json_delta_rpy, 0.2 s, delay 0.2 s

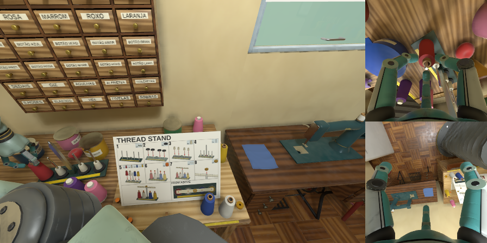R 336 -336 1405, 0 0 -100, 0 100 0, 142, tips 0 -82 147, 71 41 147, -71 41 147. L 41 816 978, 0 1 -100, 71 70 1, 42, tips 0 30 146, 24 -14 147, -26 -14 146. Base. Camera 93 50 1535, 63 43 -65, 57 -82 0

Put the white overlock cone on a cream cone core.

{"left": {"position": {"x": 9.0, "y": -15.7, "z": 42.6}, "grip": 0.36}}
